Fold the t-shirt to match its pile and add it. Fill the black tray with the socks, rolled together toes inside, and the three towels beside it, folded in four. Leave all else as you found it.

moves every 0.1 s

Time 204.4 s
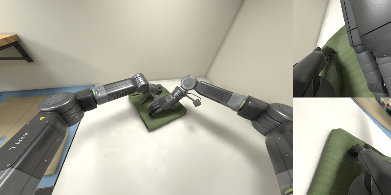C544 R526618334499600501404500473096t515464606i521630607m504631608r487630604l469625583e603567289 L508618367488598516426502433096t514537606i521370606m504369608r487369604l469375583e429565301 E497535

R508501494499492499500i501499501 L498503489500492500500t505498502
R508501494499492499500 L498503489501492500500
R509502495500492499500 L498503489501492499500
R508502495500491499500 L498503489500491499500
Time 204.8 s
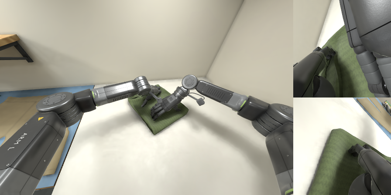C544 R529618332500600500407500463096t515464606i521630607m504631608r487630604l469625583e604567289 L507618363486598515433502426096t515537606i521370607m504369608r487369604l469375583e428565301 E497535

R508502495500492499500 L498503488500491500500
R508502495500492499500m501497501 L499503488500492500500m500501501
R508501495500492499500 L499503488501492500500
R508501496499492499500t501501500 L499503488501492499500i500502501
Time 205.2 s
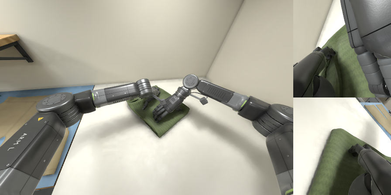C544 R532618331500600501411500454096t515464606i521630607m504630608r487630604l469625583e604567289 L507618360484598513440501420096t515537606i521370607m504369608r487369604l469375583e428565301 E497535

R508501496499492499500 L499503488500492500500
R508502496500491499500 L499503488500492500500
R506501496500492499500 L499503489501493500500
R505501497500494499500 L499503491501494499500
